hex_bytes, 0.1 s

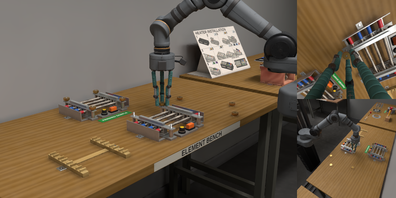R 50 427 1374, 0 100 -1, 85 -1 -52, 31. Base. Camera 487, 0 29 96, 100 1 0

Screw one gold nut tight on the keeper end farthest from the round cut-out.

800800800800802567C2A800800800
